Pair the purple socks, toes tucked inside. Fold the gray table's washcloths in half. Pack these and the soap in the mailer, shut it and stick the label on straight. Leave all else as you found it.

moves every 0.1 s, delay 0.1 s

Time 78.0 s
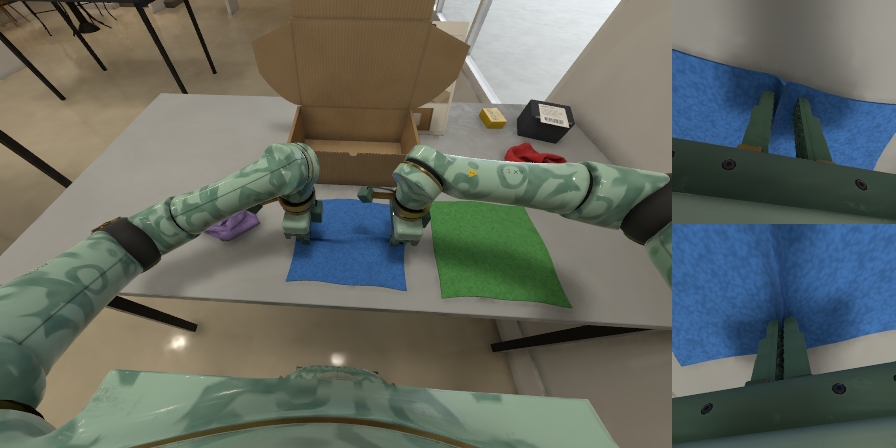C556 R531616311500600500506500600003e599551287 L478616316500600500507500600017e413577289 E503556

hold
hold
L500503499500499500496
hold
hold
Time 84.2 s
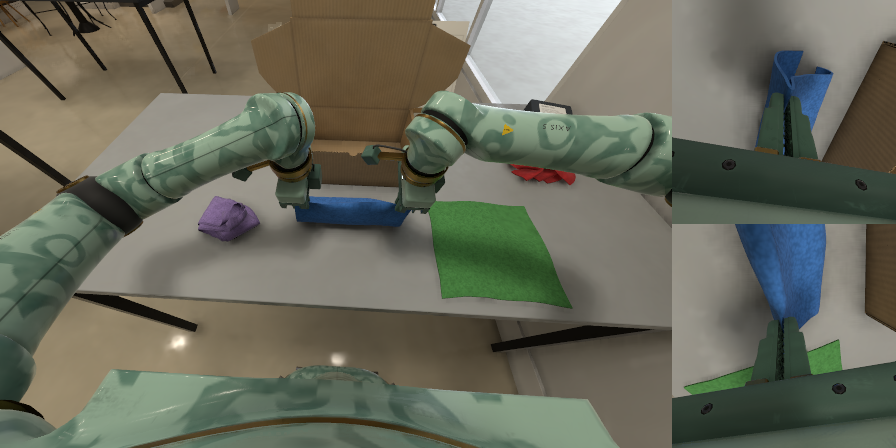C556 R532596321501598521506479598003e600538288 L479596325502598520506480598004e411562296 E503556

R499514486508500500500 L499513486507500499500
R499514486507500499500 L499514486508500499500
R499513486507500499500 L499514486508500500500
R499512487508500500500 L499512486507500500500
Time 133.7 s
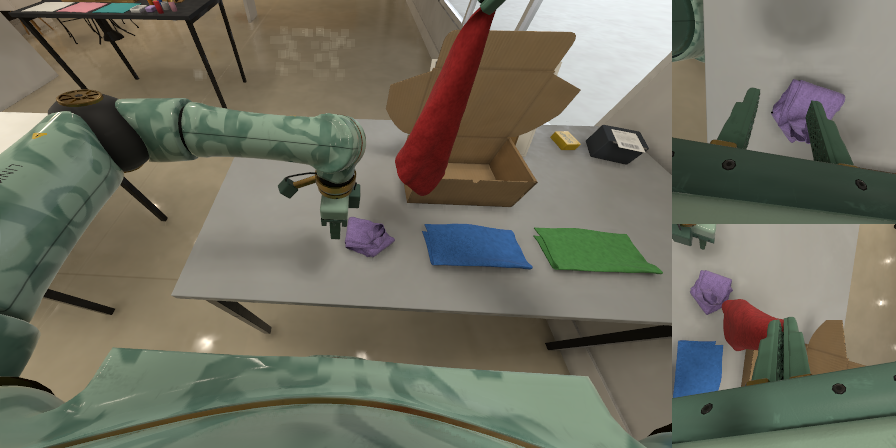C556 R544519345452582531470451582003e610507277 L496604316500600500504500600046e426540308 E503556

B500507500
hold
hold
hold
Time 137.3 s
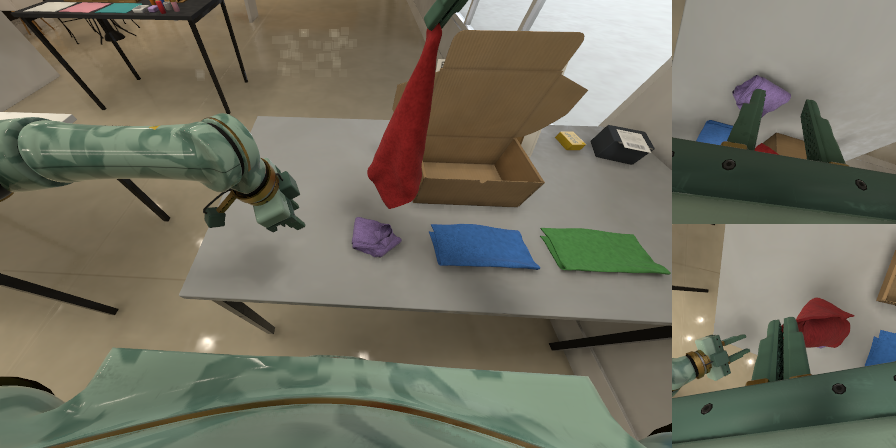C556 R530526350458587527587529539003e599507286 L476594315527593524464487592036e390540293 E503556

R497501500497507501500 L498498500501498497500
R495502501493514503500 L495497500502496495500
R494502502492517504500 L494496500502496495500
R494503502492517504500 L495496501501496495500
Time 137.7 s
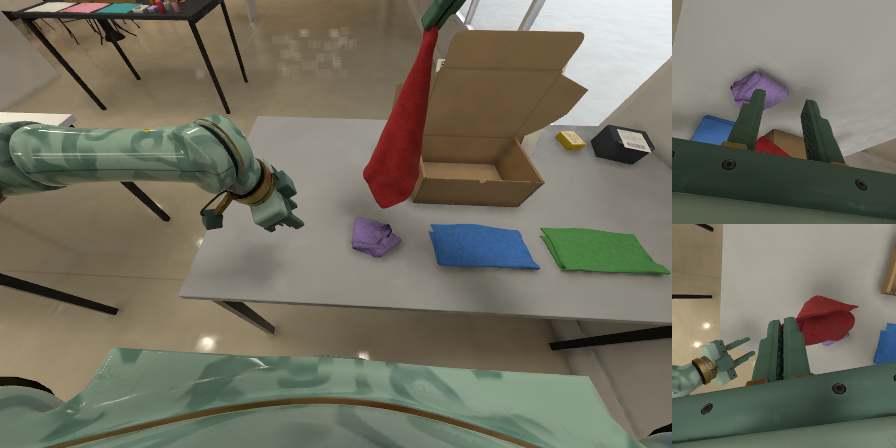C556 R529526350459587527590533529003e597506287 L475593315530592526461487591036e387540291 E503556

R495503502492516504500 L496497501501496494500
R495503501492516504500 L496497501501496494500
R494502501493516504500 L495496501502496495500
R494502501493516504500 L495496500502496495500
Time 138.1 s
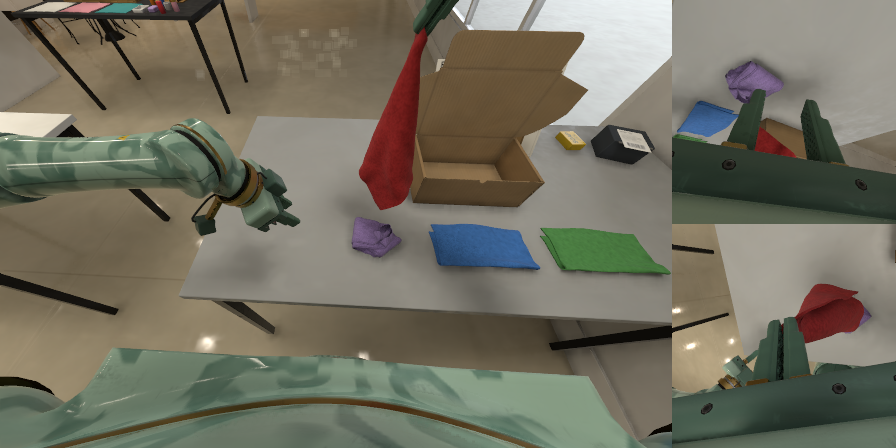C556 R527528351461588526592540501003e595507289 L473591316536589530454489588036e383542287 E503556

R494503501492516504500 L496496500501497495500
R495503502492515504500 L496497501501497495500
R495503502493515504500 L496497501502496495500
R494503501493515504500 L497497500502496495500
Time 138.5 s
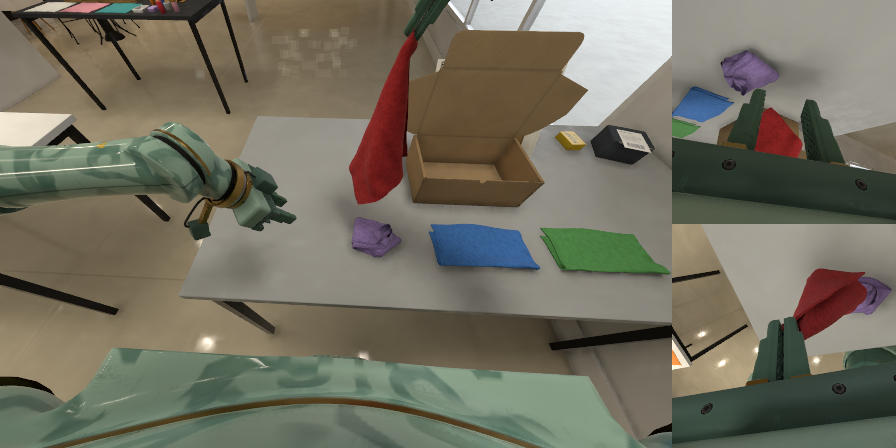C556 R524529352462589525586544474003e592507290 L471590316540585534449491585036e378543282 E503556

R494502501494514504500 L497497500501496495500
R495502502494514504500 L497497501501497495500
R496503502493514503500 L496497501501497495500
R495503501493513503500 L497497500501497495500
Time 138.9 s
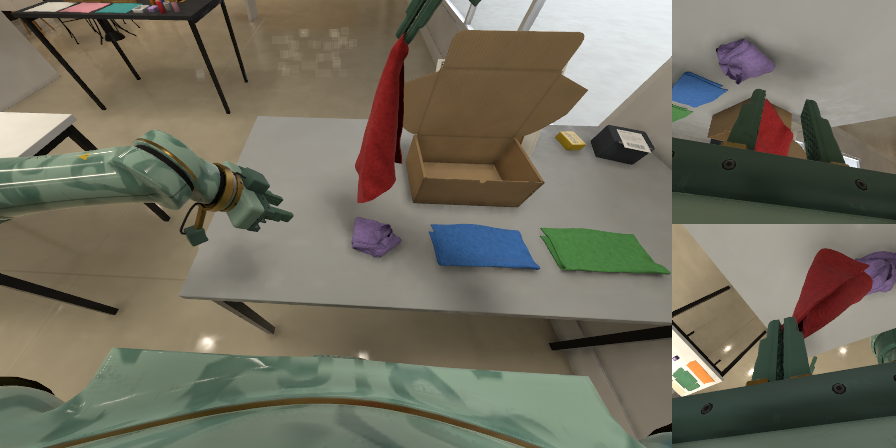C556 R522530353463589525575545451003e590508292 L470589317545581538443493582036e375544278 E503556

R495502501494512503500 L497497501501497496500
R496502501494512503500 L498497501501497496500
R496502501494512503500 L498498501502497496500
R495502501495511503500 L498498500501497496500
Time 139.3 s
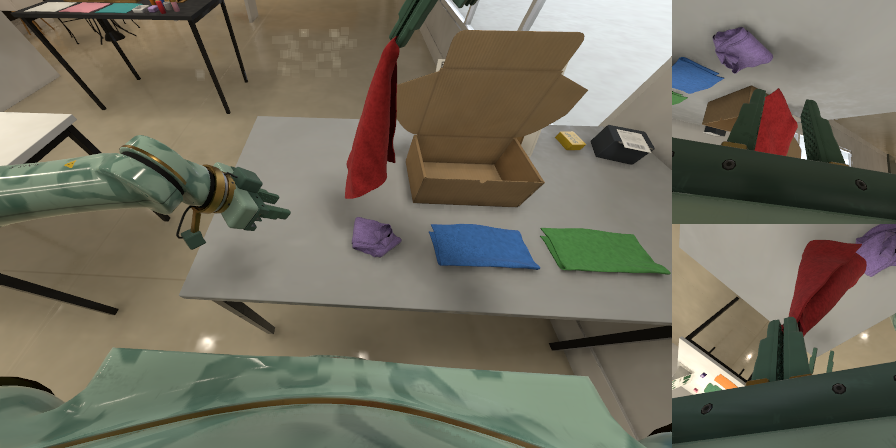C556 R520532354463590523562542434003e587508293 L468588317548577541439496579036e373544274 E503556

R496502501495511503500 L498498500501497496500
R496502501495511503500 L498498500501498497500
R496502501496509503500 L499498500501498497500
R497501501496508502500 L499498501501498497500
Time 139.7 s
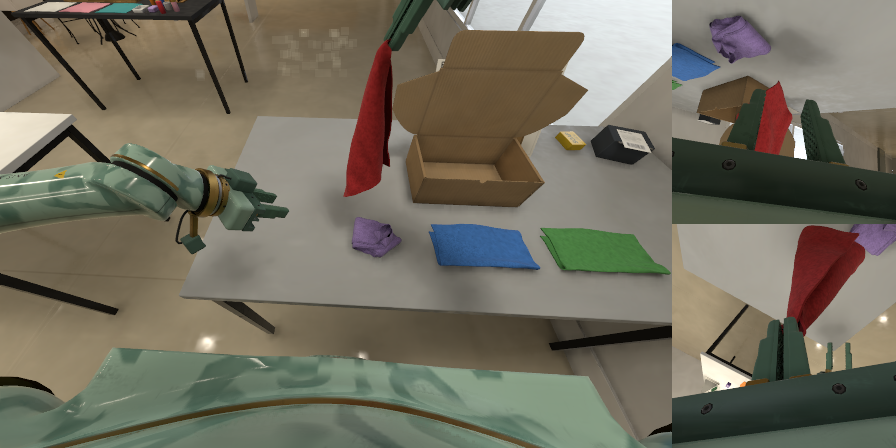C556 R518533355463590522548538421003e585509294 L467587318550574545436498577036e371545271 E503556

R497501501496508502500 L498498501501498497500
R497501501497508502500 L498498500501498497500
R499500500498505501500
R500500499
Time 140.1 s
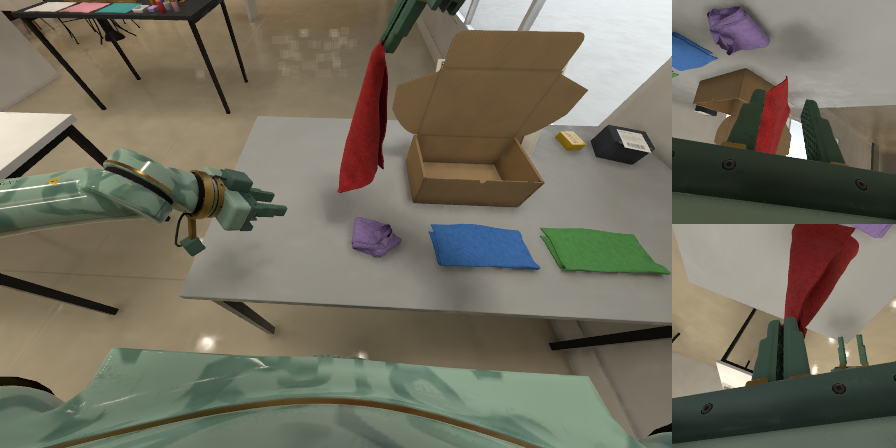C556 R516534355463591521537535414003e584509295 L467586318552571547433500574036e370545269 E503556

hold
hold
hold
hold
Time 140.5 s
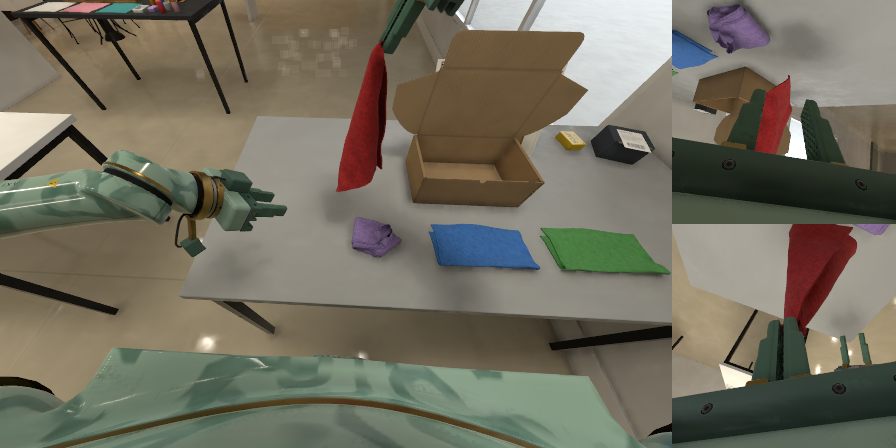C556 R516534355463591521536534413003e584509295 L467586318553571548433500574036e369545269 E503556

hold
hold
hold
hold
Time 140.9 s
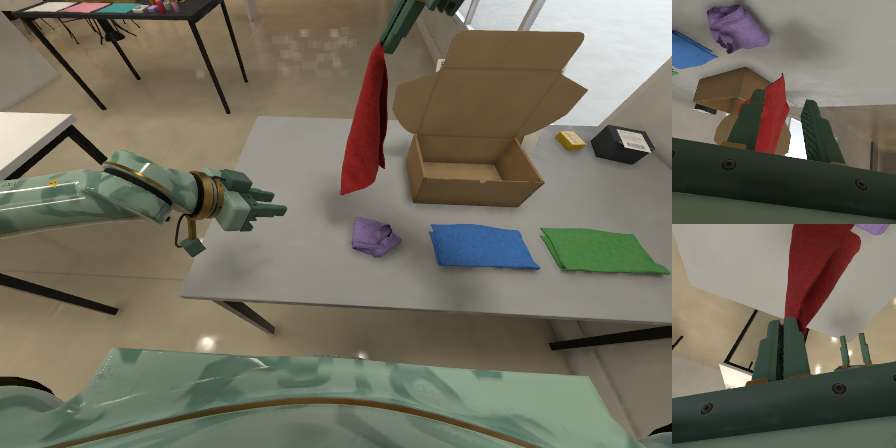C556 R516534355463591521536534413003e584509295 L467586318553571548433500574036e369545269 E503556

hold
hold
hold
hold
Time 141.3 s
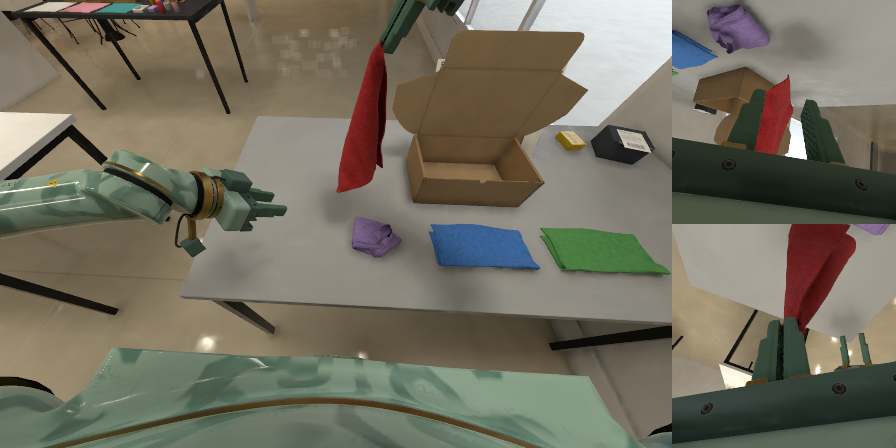C556 R516534355463591521536534413003e584509295 L467586318553571548433500574036e369545269 E503556

hold
hold
hold
hold
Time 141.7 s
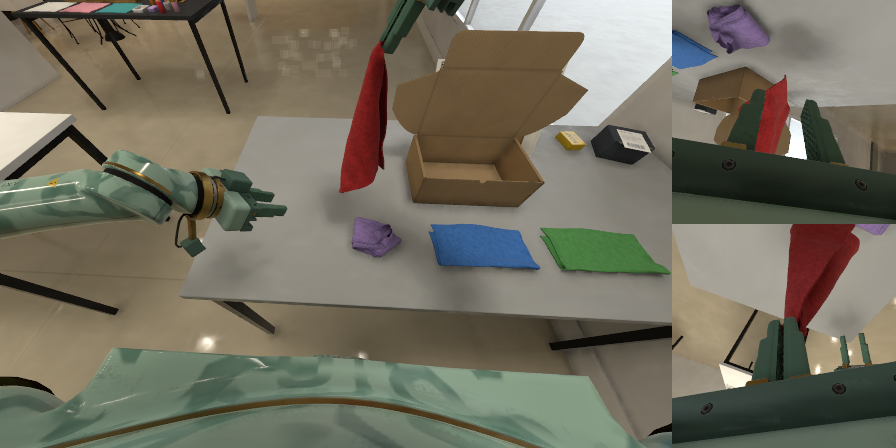C556 R516534355463591521536534413003e584509295 L467586318553571548433500574036e369545269 E503556

hold
hold
hold
hold
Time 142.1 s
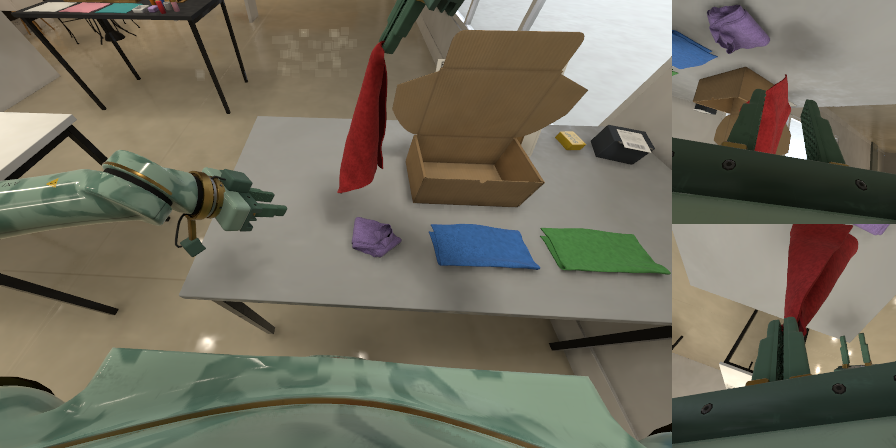C556 R516534355463591521536534413003e584509295 L467586318553571548433500574036e369545269 E503556

hold
hold
hold
hold
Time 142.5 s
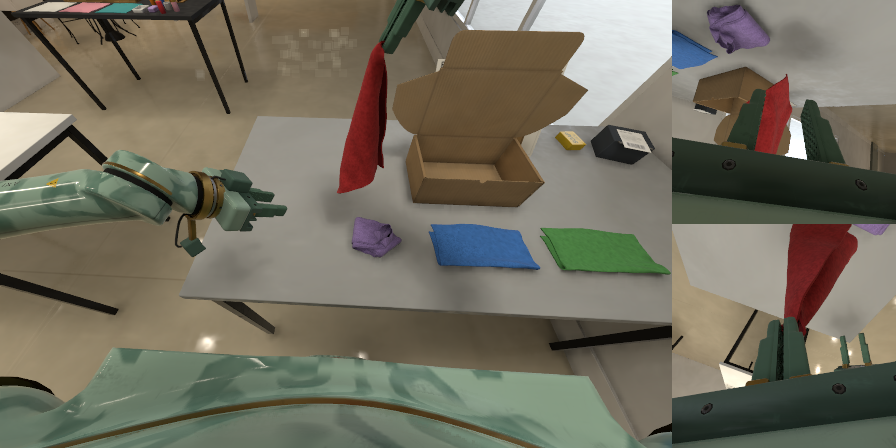C556 R516534355463591521536534413003e584509295 L467586318553571548433500574036e369545269 E503556

hold
hold
hold
hold
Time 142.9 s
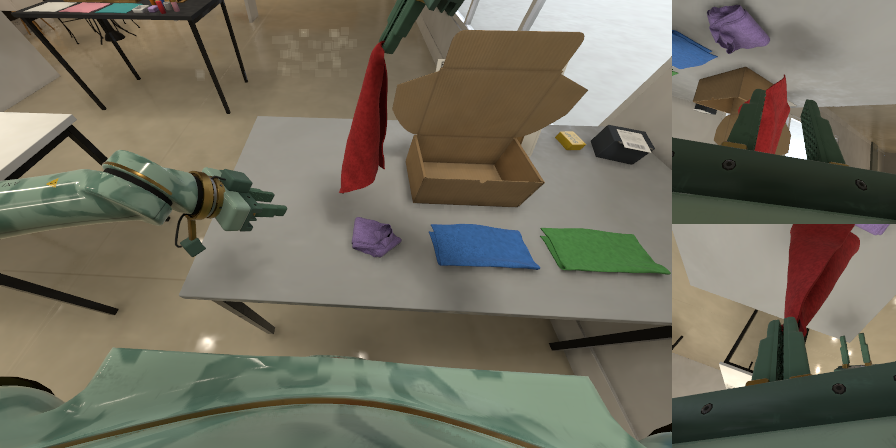C556 R516534355463591521536534413003e584509295 L467586318553571548433500574036e369545269 E503556

hold
hold
hold
hold
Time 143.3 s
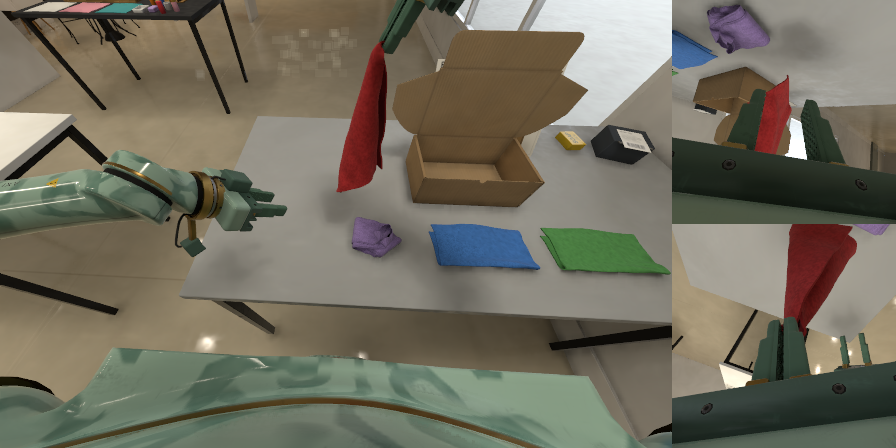C556 R516534355463591521536534413003e584509295 L467586318553571548433500574036e369545269 E503556

B500501500
B503510500
L500500500 B507524500
B511536499
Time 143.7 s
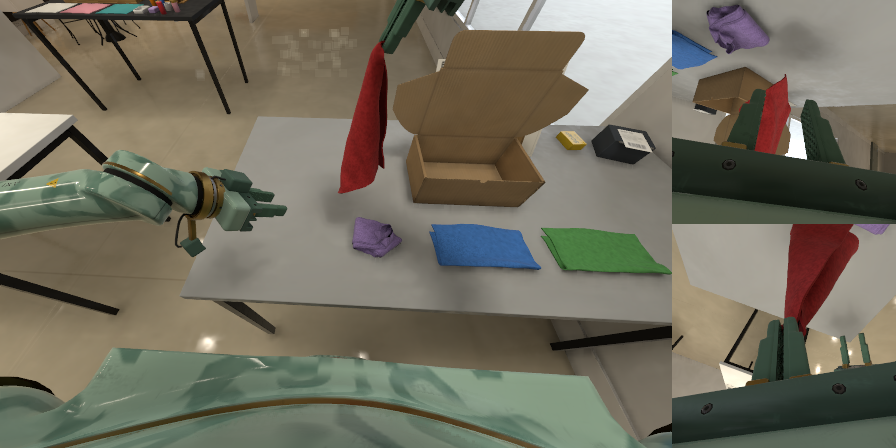C556 R516534355463590521535535413003e582509295 L466586318552571548433499574036e368545269 E503556

B513544499
B513544499
B511537499
B507525500
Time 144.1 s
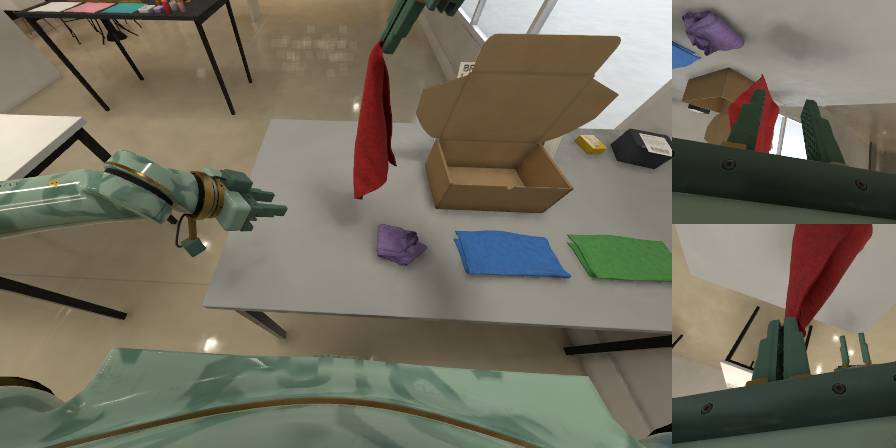C556 R516534355464591521536534413003e585509295 L467587318553571547433500574036e370545269 E503556

hold
hold
hold
hold
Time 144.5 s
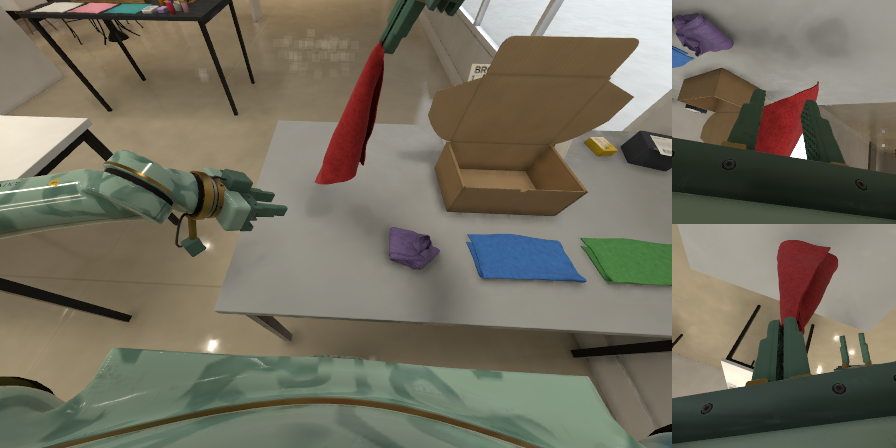C556 R516534355464591521536534413003e584509295 L467586318553571547433500574036e370545269 E503556

hold
hold
hold
hold
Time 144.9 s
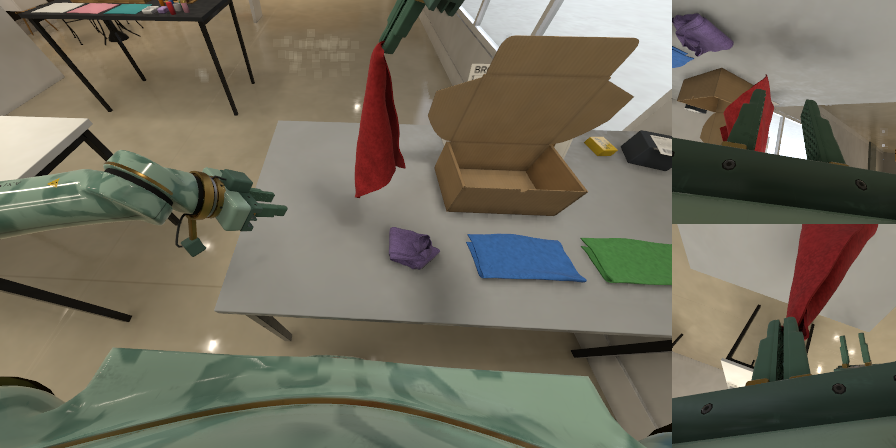C556 R516534355464591521536534413003e584509295 L467587318553571547433500574036e370545269 E503556

hold
hold
R500499499500500500500
R498500498501497500500 L497500498499500501500
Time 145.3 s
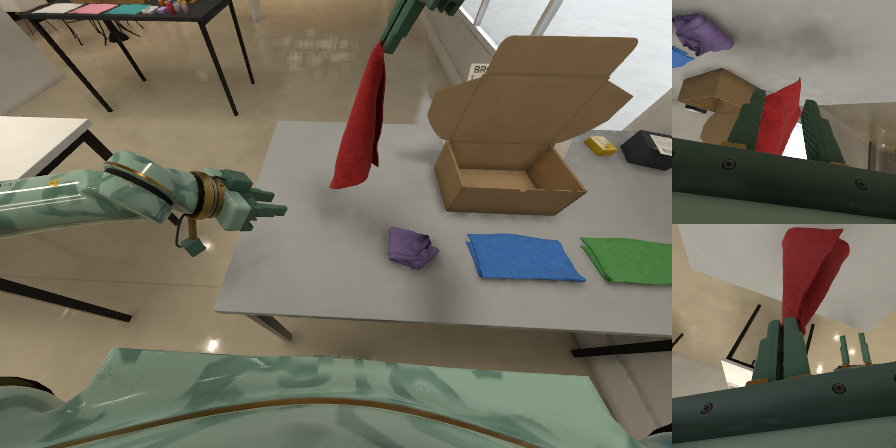C556 R516534355463591521536534413003e584509295 L467587318553571548433500574036e370545269 E503556

R495501496501493499500 L493500497498499502500
R493502495502491499500 L491500497498499502500
R493502494502490499500 L490500497498500502500
R493502493502489498500 L490500497497500502500
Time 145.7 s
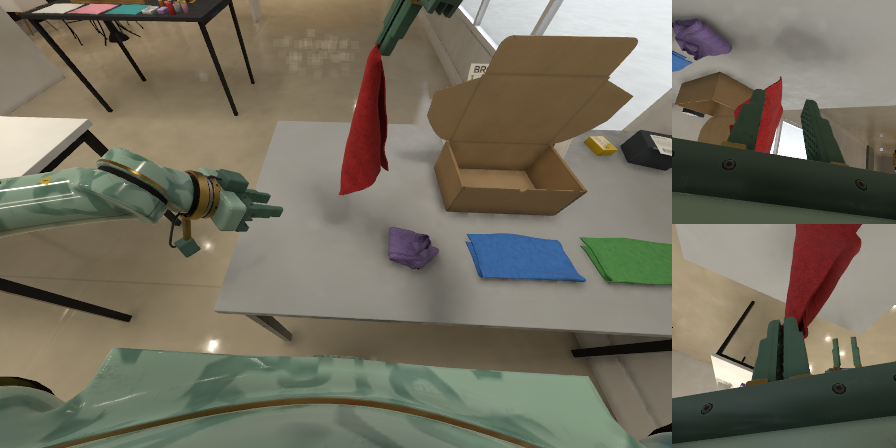C556 R515535354463591520544536417003e583510295 L464587317551573546432500574036e369544268 E503556

R492502493502489498500 L490500497497499502500
R491502493502488498500 L489501498497499503500
R490503493503486498500 L488501497496499503500
R490503493503486498500 L487501497496499503500
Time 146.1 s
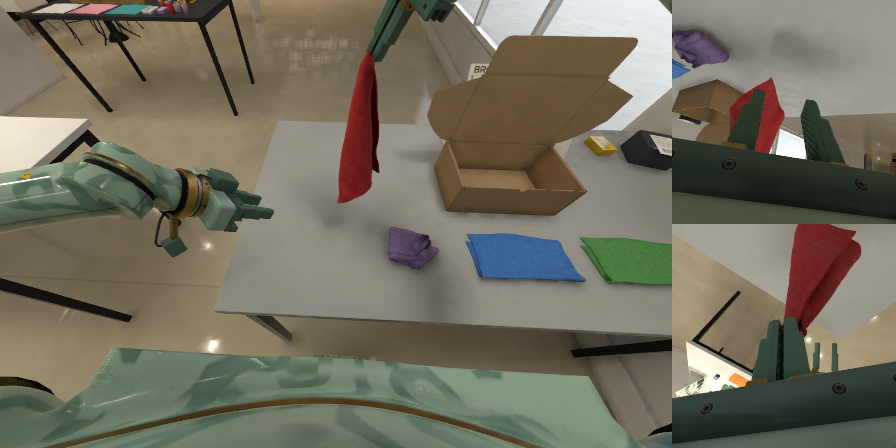C556 R511536351462591516558537427003e582510296 L460587316548576543432501573036e367542265 E503556

R490503491503485498500 L487501498496499504503
R490503491503485498500 L487501498496498504500
R489504491503484498500 L487501498496498503500
R489504491503484497500 L487501498496499504500
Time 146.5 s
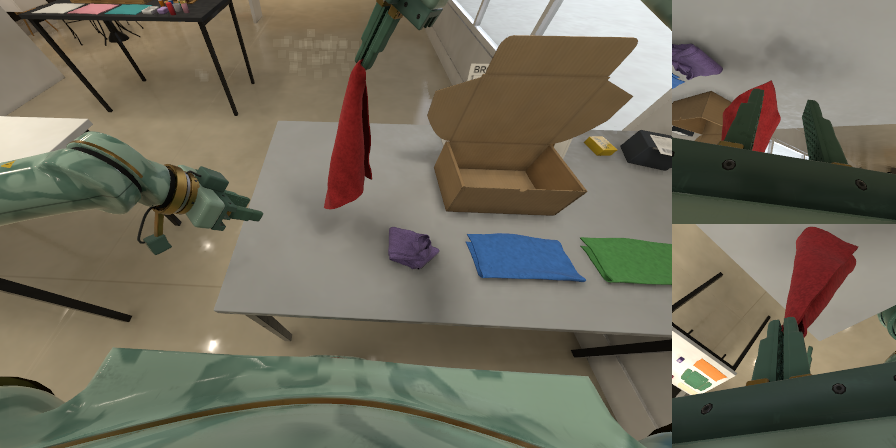C556 R506537348462592511574538444003e579510296 L454588315543581539430502572039e365540262 E503556

R488504490504484497500 L487501498496499504500
R488503490504483498500 L486501499495499504500
R488503490503482498500 L486501499495499504500
R488504489503482497500 L487501499496499504500
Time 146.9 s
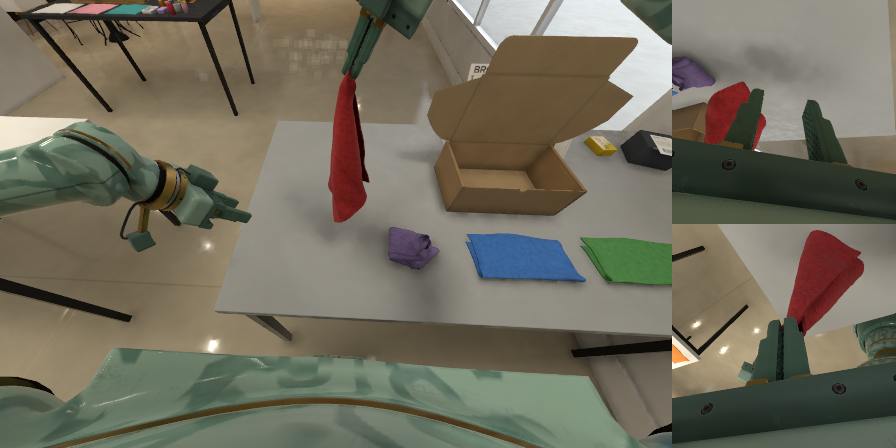C556 R501539344463593507587537467003e576509297 L448588314537586534429503570039e364539260 E503556

R488504489504483497500 L488502499496499504500
R488504489504483498500 L488502499495498504500
R487504489503482499500 L488501499495498503500
R487504489503482499500 L488501500496499503500
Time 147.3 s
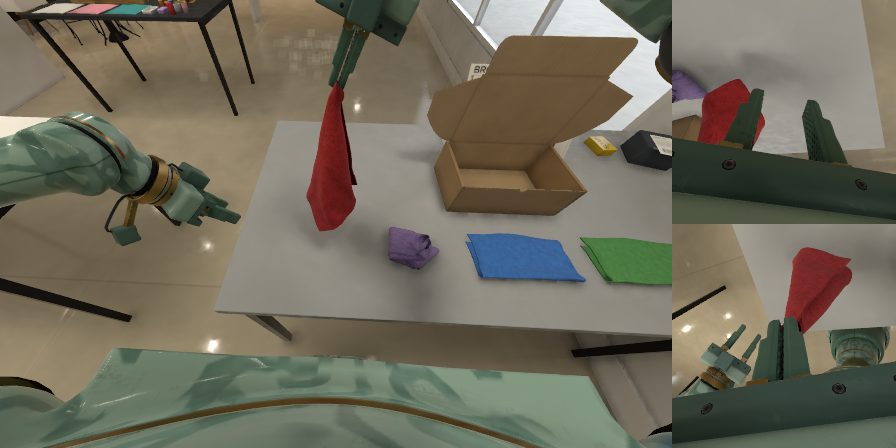C556 R496541339465594502594535493003e572509298 L442589314532590529427504569039e364538259 E503556

R487504488503482499500 L488502500497499503500
R487504488503482499500 L489503501497498503500
R488504488502482499500 L490503502497498503500
R488503489502483499500 L490503502497499504500
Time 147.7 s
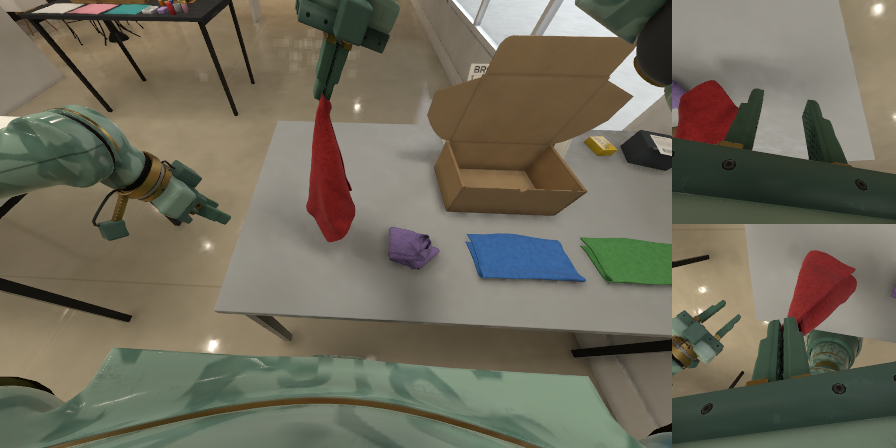C556 R490543334467594497592533521003e568509299 L437590314527593525426504567039e364537258 E503556

R488503489503483499500 L490503502497499503500
R488504488503484499500 L490504503497499503500
R488504488502484500500 L491504503497499503500
R489503489502484500500 L492504503497499503500
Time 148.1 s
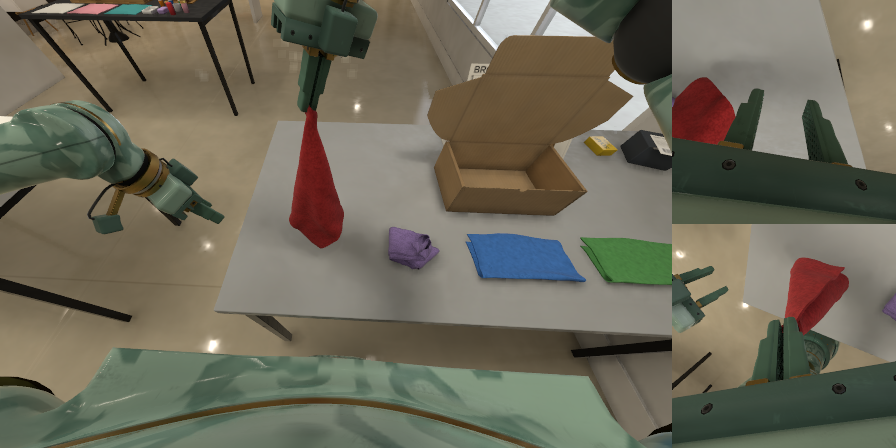C556 R485545329470595492584530545003e563508299 L432592316523595520424504565039e364537259 E503556

R490503490502485499500 L492504503497498503500
R490503490503486499500 L493504503498498503500
R490503490503486499500 L493504503498499502500
R490503490502487499500 L494504503498499502500
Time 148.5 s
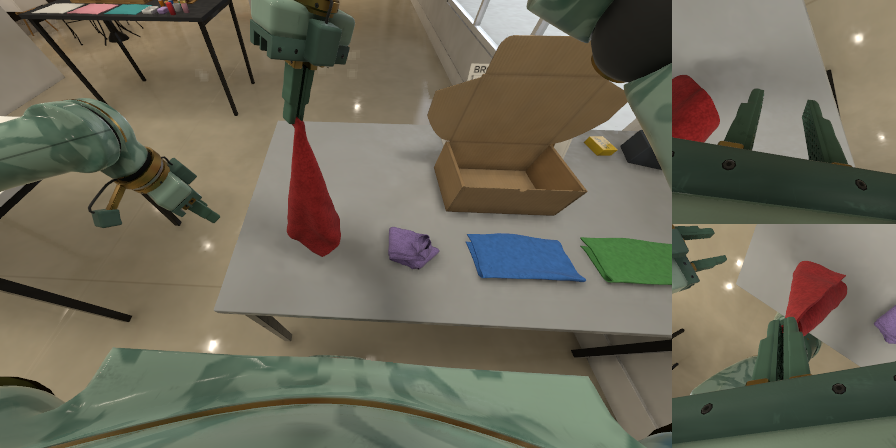C556 R480547325473596489571528564003e558508299 L429594317518597517423503563039e365538260 E503556

R491502491501488500500 L494503503498499502500
R492502492502488500500 L495503503498499502500
R493502493502489500500 L495503503498499502500
R493502493501491499500 L496502503498499502500
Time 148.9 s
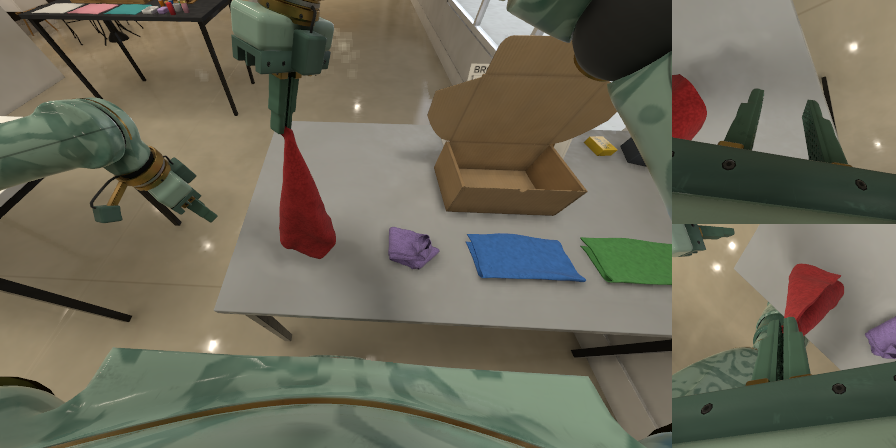C556 R476548321476596486558525578003e554508299 L426595319515598514422504562039e365538262 E503556

R494502493501492499500 L497502503
R497501496501495500500
L500500500500500501500
L500499499
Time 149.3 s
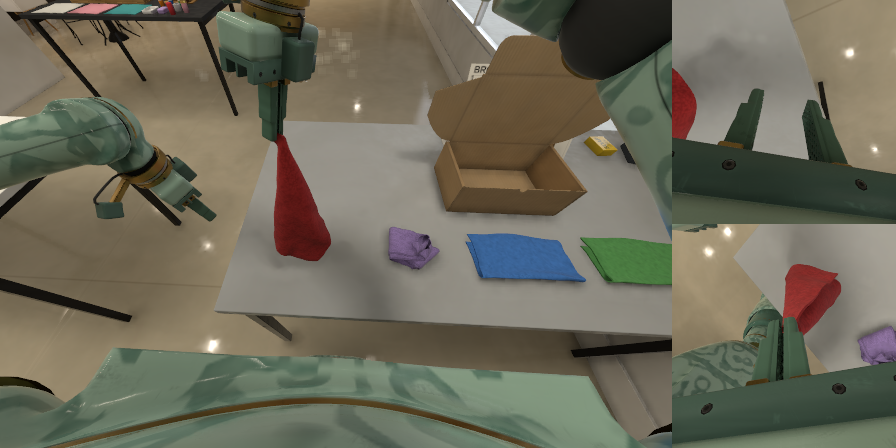C556 R473549319479597485549523584003e551507299 L425597320513598512421503561039e366538263 E503556

hold
hold
hold
hold
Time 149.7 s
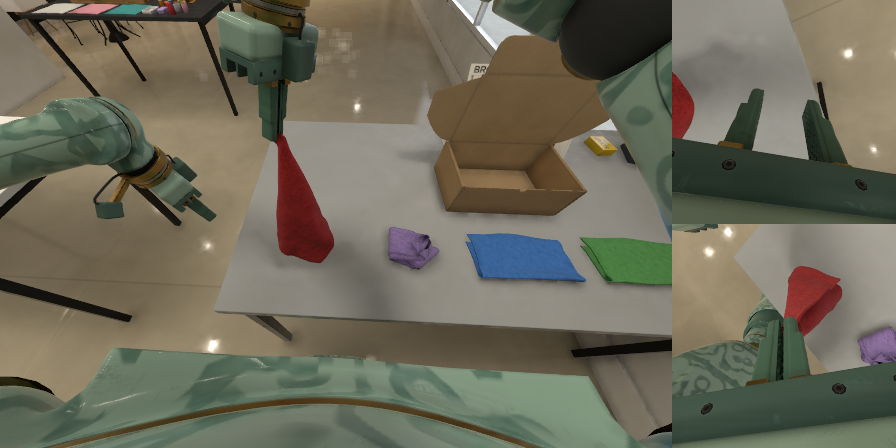C556 R473549319478597485549524584003e551508299 L424597320513598512421503561039e366538263 E503556

hold
hold
hold
hold
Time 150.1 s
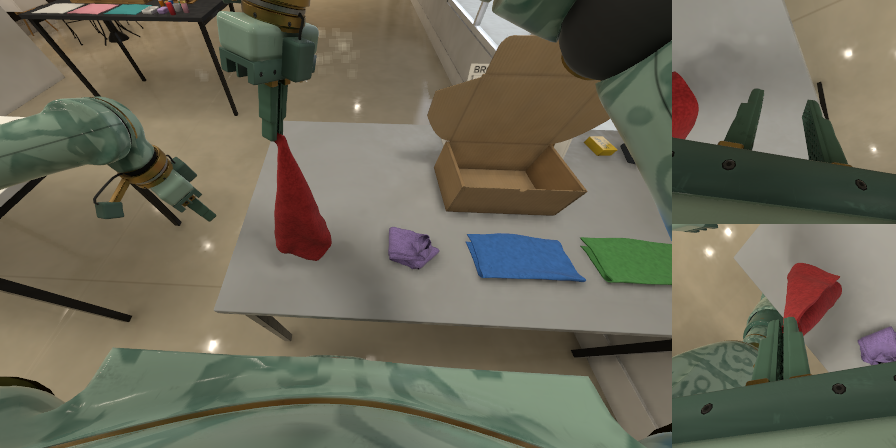C556 R473549319478597485549524584003e551508299 L424597320513598512421503561039e366538263 E503556

hold
hold
hold
hold
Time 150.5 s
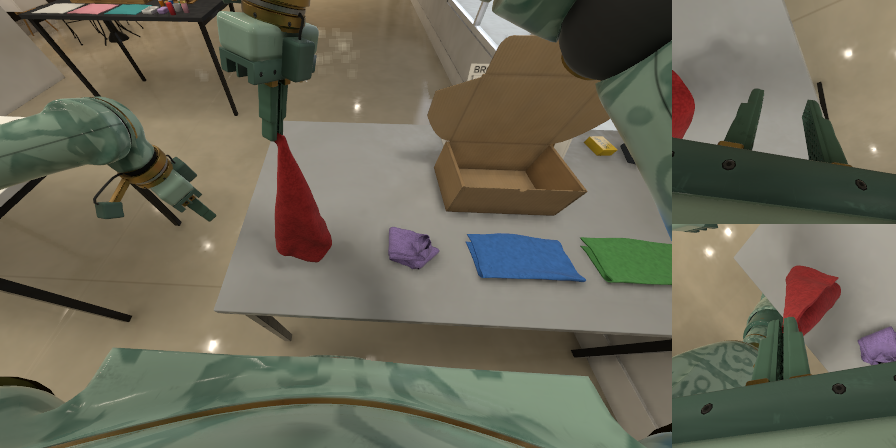C556 R473549319478597485549524584003e551508299 L424597320513598512421503561039e366538263 E503556

hold
hold
hold
hold
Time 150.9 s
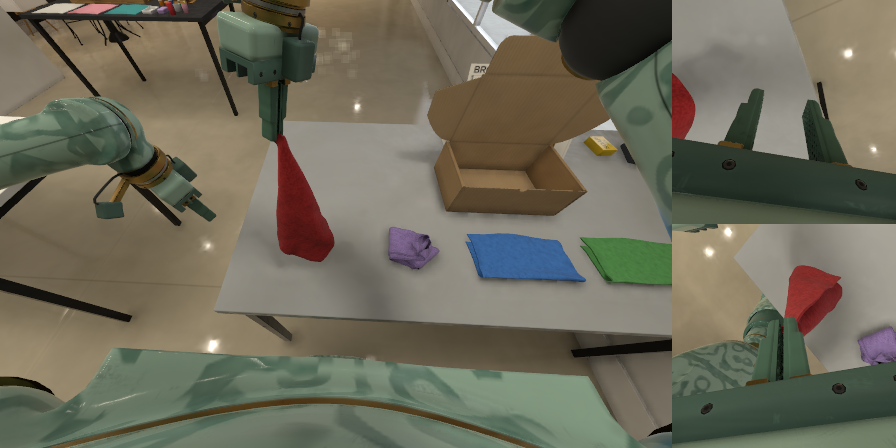C556 R473549319478597485549524584003e551508299 L424597320513598512421503561039e366538263 E503556

hold
hold
hold
hold
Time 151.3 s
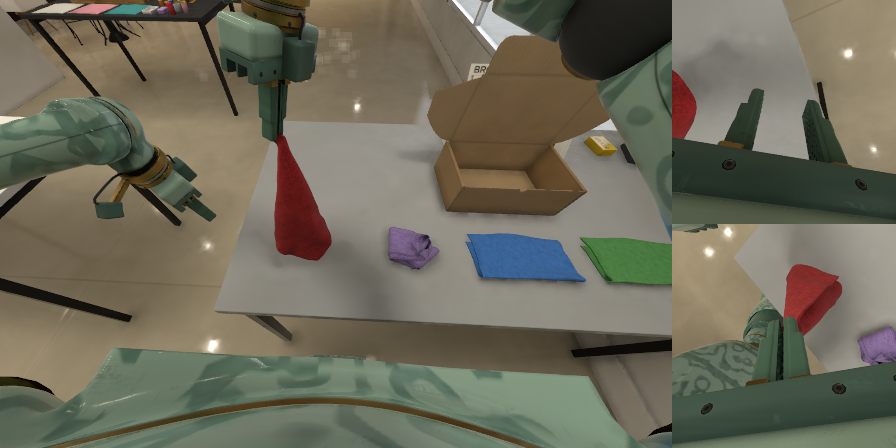C556 R473549319478597485549524584003e551508299 L424597320513598512421503561039e366538263 E503556

hold
hold
hold
hold
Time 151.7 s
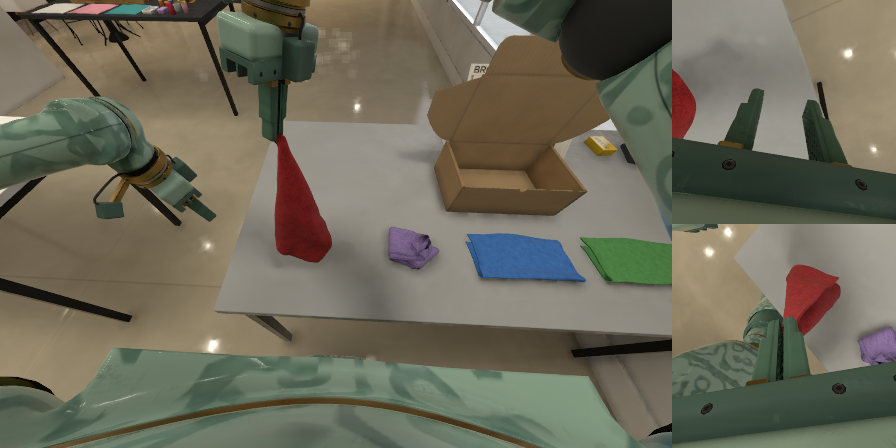C556 R473549319478597485549524584003e551508299 L424597320513598512421503561039e366538263 E503556

hold
hold
hold
hold
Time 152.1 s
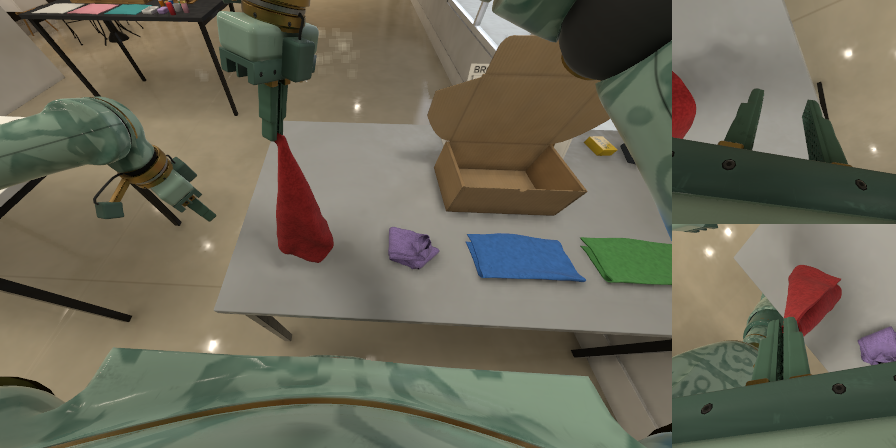C556 R473549319478597485549524584003e551508299 L424597320513598512421503561039e366538263 E503556

hold
hold
hold
hold
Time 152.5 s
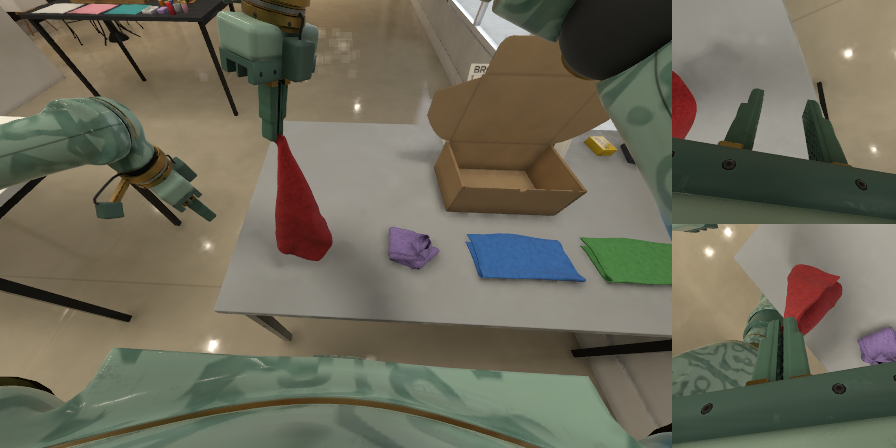C556 R473549319478597485549524584003e551508299 L424597320513598512421503561039e366538263 E503556

hold
hold
R500499499502495500500
R500499499503491501500
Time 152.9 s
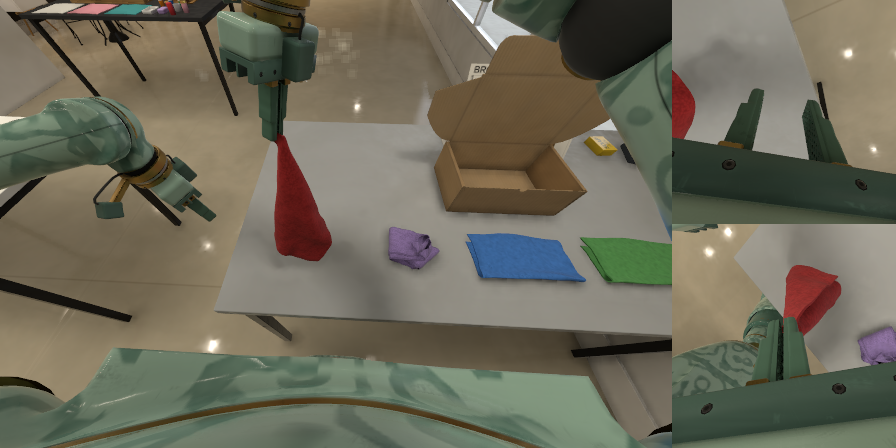C556 R473549319478597485549524584003e551508299 L424597320513598512421503561039e366538263 E503556

R500500499504489501500
R500500500504489501500
R500500500504489501500
R500500499504488501500
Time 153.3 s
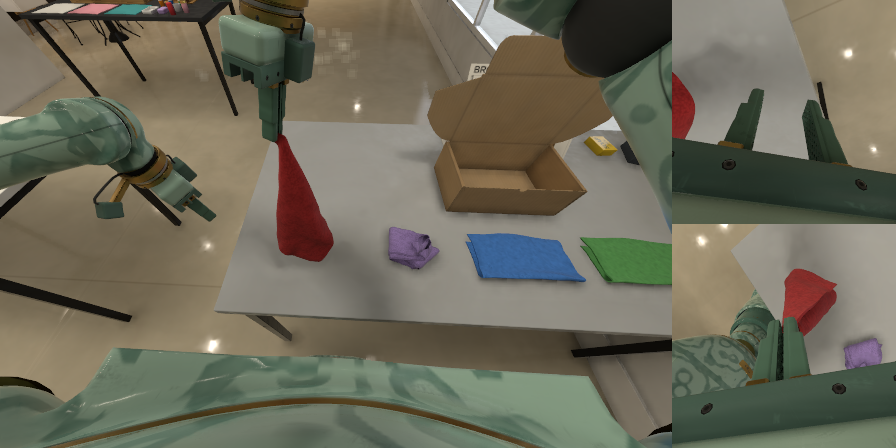C556 R473549319479597487535519592003e551507298 L424597320513598512421503561039e366538263 E503556

R501500499504487501500
R501499499504487501500
R501499500505488501500
R500500500505487501500
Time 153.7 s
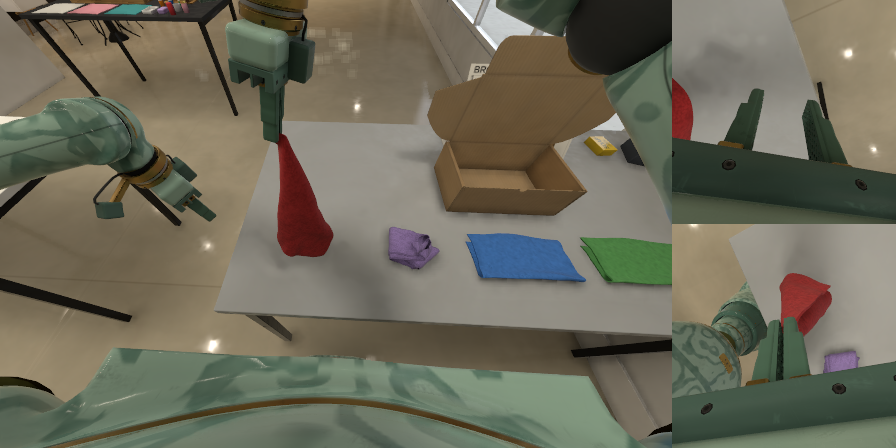C556 R473550319480597489517514598003e551506298 L424597320513598512421503561039e366538263 E503556

R500501500505486501500
R501501500505486501500
R501500500505487501500
R501500500505486501500
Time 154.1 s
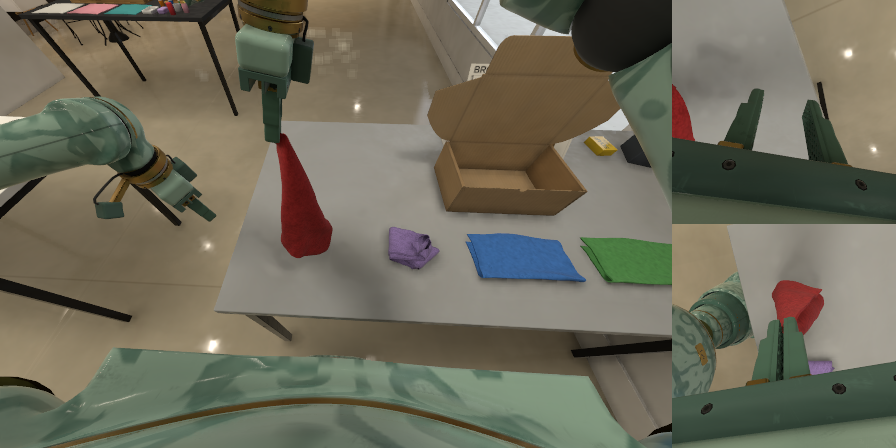C556 R473550319480598493496507600002e552506298 L424597320513598512421503561039e366538263 E503556

R501501499505485501500
R501502500505485501500
R501502500505486501500
R501502500505485501500
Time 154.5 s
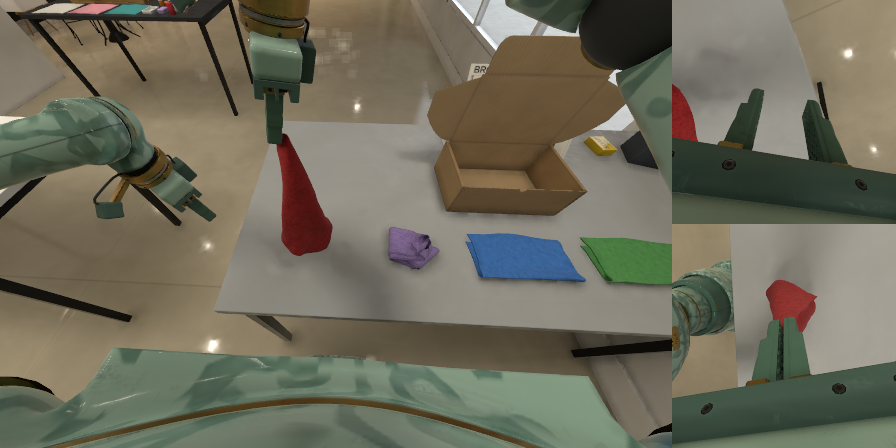C556 R474551319480598496474499597002e553506298 L424597320513598512421503561039e366538263 E503556

R501502500505485501500
R501502499505485501500
R501502499506484501500
R501502500506484502500
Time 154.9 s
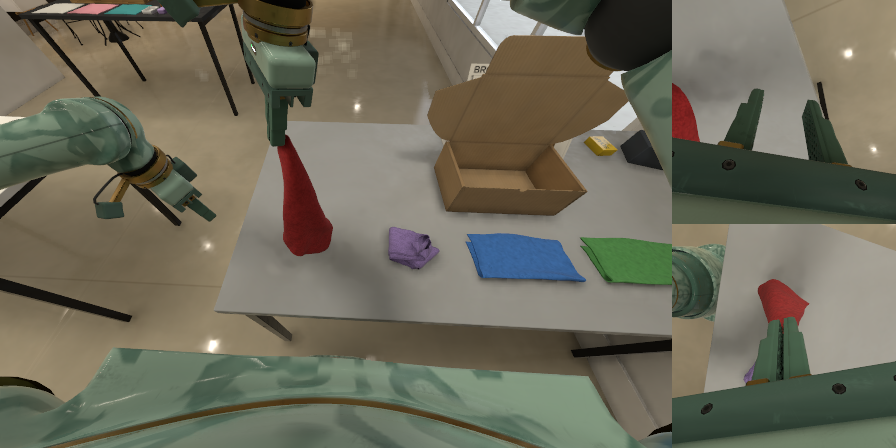C556 R474552319479598498453491588002e555506298 L424597320513598512421503561039e366538263 E503556

R501503500505484502500
R502504501505485501500
R506511503503491499500
R511519506501496498500
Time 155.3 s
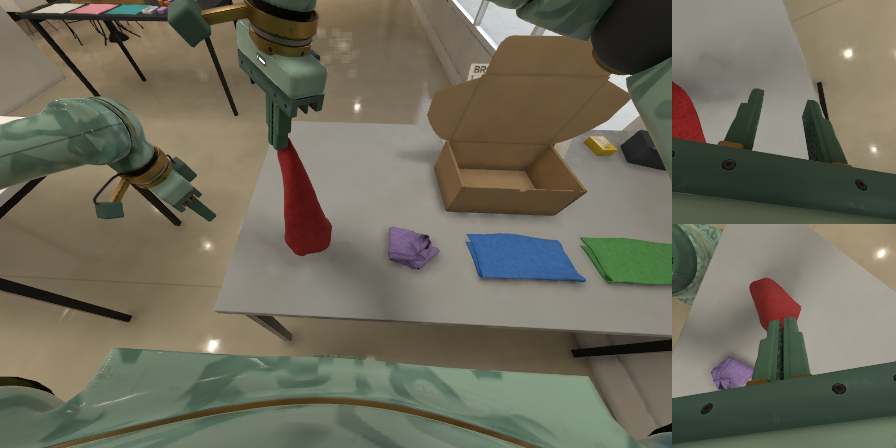C556 R475553320476597501434483573002e557507299 L424597320513598512421503561039e366538263 E503556

R516523509500498498500
R518523510499500497500e510514504
R512514506
hold
